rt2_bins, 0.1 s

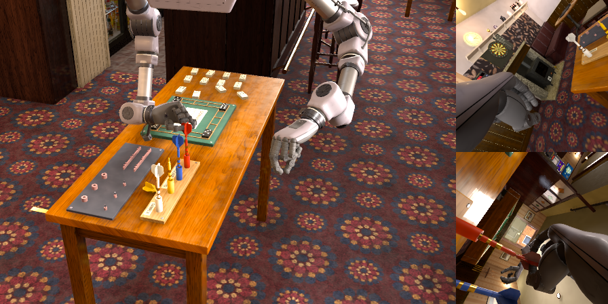R 79 -8 154, 77 64 4, -64 75 17, 0, tips 13 34 108, 21 53 109, 5 45 63, -12 43 56, -28 40 51. L 350 301 213, 43 -6 -90, -55 78 -31, 12, tips 15 -33 124, 22 -61 125, 5 -60 125, -11 -40 66, -27 -38 59. Base. Camera 1472 305 940, -85 -11 -52, -15 99 2

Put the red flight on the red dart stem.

0 128 128 128 128 128 128 253 129 127 128 128 130 128 128 128 128 128 128 128 128 128 128 128 128 128 128 128 128 222 128 128 128 128 128 128 128 128 128 128 128 128 128 128 128 128 128 128
